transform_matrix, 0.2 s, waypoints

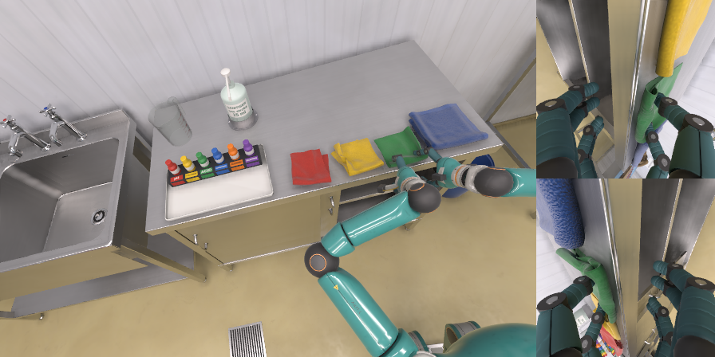R 647 -13 884, 70 20 -68, -70 0 -72, 74, tips 0 -46 145, 12 46 147, -12 44 146. L 646 61 885, 70 -19 -68, 70 0 72, 74, tips 0 46 146, 12 -45 147, -12 -45 147. Base. Camera 254 419 1665, 53 6 -85, -17 -97 -18
right matrix: 0.142 -0.695 0.704 0.647 -0.980 -0.001 0.197 -0.013 -0.136 -0.719 -0.682 0.884; gripper: 0.074; thumb: 0.000 -0.046 0.145; index: 0.012 0.046 0.147; middle: -0.012 0.044 0.146
left matrix: 0.136 0.698 0.703 0.646 0.981 0.005 -0.195 0.061 -0.139 0.716 -0.684 0.885; gripper: 0.074; thumb: 0.000 0.046 0.146; index: 0.012 -0.045 0.147; middle: -0.012 -0.045 0.147
base: 0.000 0.000 0.000

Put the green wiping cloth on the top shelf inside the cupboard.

right matrix: 0.147 -0.667 0.730 0.645 -0.980 0.001 0.199 -0.013 -0.133 -0.745 -0.653 0.884; gripper: 0.068; thumb: 0.000 -0.043 0.145; index: 0.012 0.041 0.147; middle: -0.012 0.043 0.146
left matrix: 0.141 0.672 0.727 0.644 0.980 0.008 -0.198 0.061 -0.139 0.740 -0.658 0.886; gripper: 0.068; thumb: 0.000 0.043 0.146; index: 0.012 -0.041 0.147; middle: -0.012 -0.041 0.147
